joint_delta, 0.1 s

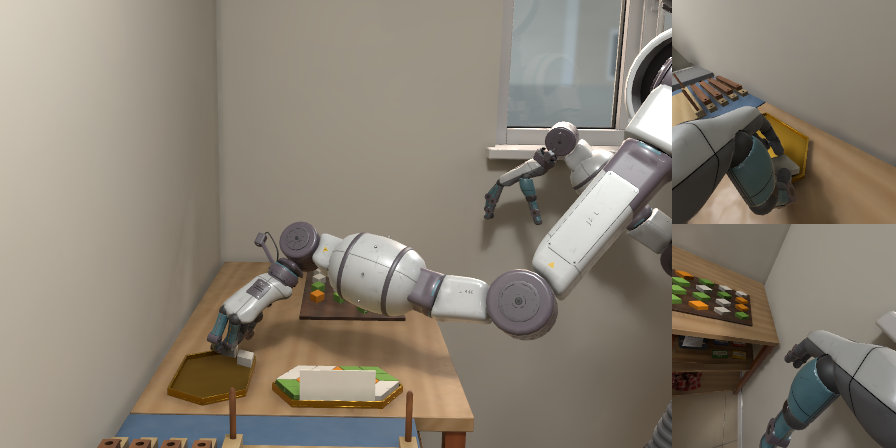R joints 15 26 6 133 25 -98 13, 528 -315 1003, 0 -1 -100, 100 0 0, 119, tips 21 -14 152, 30 130 154, 6 130 155. L joints 35 26 0 76 -12 -80 95, 755 610 848, 38 2 -93, 8 -100 1, 13, tips 24 -34 133, 26 -80 135, 9 -55 79. Torso joints 553. Base. Camera -196 1636 1384, 55 -81 -20, -83 -56 1

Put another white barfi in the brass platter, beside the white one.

Rt500500500 L497497499494496509505487t500492497i501508497m500500500
